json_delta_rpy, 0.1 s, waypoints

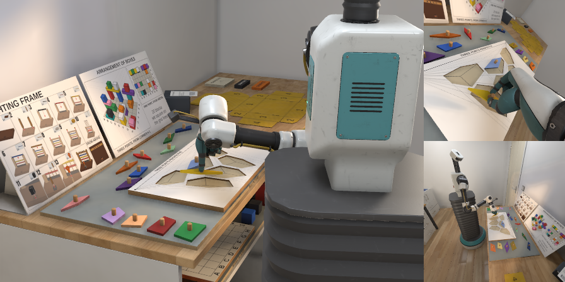R 317 -443 949, 9 1 -100, 8 -100 0, 1, tips 15 35 124, 17 57 125, 7 45 63, -11 43 56, -22 42 51. Base. Camera 175 1031 1567, 7 -94 -34, -100 -8 0

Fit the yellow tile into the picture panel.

{"arm": {"position": {"x": -24.7, "y": 0.1, "z": -6.4}, "rotation": {"roll": 0.3, "pitch": 0.2, "yaw": -6.4}, "grip": 0.00, "thumb": {"thumb_x": 0.9, "thumb_y": 6.5, "thumb_z": -2.2}, "index": {"index_x": 1.1, "index_y": -6.3, "index_z": -2.6}, "middle": {"middle_x": 0.0, "middle_y": 0.0, "middle_z": -0.1}, "ring": {"ring_x": -0.2, "ring_y": 0.3, "ring_z": -0.3}, "little": {"little_x": 0.8, "little_y": -1.2, "little_z": 1.2}}, "base": {"forward": 0.6, "left": 0.6, "turn_left": 0.0}}
